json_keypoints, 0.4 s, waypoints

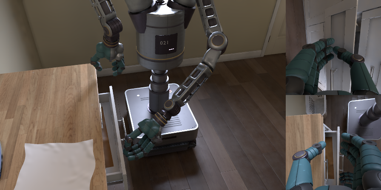R 322 -407 958, -39 -14 -91, -1 99 -15, 59, tips 0 -45 232, 37 43 235, 0 42 234, -37 43 235. L 734 -357 656, 31 -78 -54, 0 -57 82, 0, tips 0 13 231, 37 -8 234, 0 -13 235, -37 -9 234. Camera 1678 -431 1831, -76 13 -63, 19 98 -2
{"right": {"points": [368.3, -390.3, 1067.0, 322.2, -446.2, 963.4, 321.6, -367.5, 951.7], "thumb": [0.0, -45.4, 231.9], "index": [36.8, 42.7, 234.5], "middle": [0.0, 42.4, 234.4], "ring": [-36.8, 42.7, 234.5]}, "left": {"points": [696.9, -263.0, 721.1, 733.6, -362.5, 664.1, 733.6, -351.1, 647.7], "thumb": [0.0, 12.9, 230.9], "index": [36.8, -7.6, 234.1], "middle": [0.0, -12.5, 235.1], "ring": [-36.8, -8.9, 233.9]}}

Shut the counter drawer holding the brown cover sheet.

{"right": {"points": [367.6, -389.1, 1068.0, 321.2, -445.4, 964.7, 321.0, -366.7, 952.6], "thumb": [0.0, -45.5, 231.9], "index": [36.9, 42.8, 234.4], "middle": [0.0, 42.5, 234.4], "ring": [-36.9, 42.8, 234.5]}, "left": {"points": [696.4, -290.3, 723.2, 733.8, -388.3, 664.0, 733.7, -376.5, 647.8], "thumb": [0.0, 12.7, 230.8], "index": [36.9, -8.3, 234.0], "middle": [0.0, -10.3, 234.3], "ring": [-36.9, -9.3, 233.9]}}
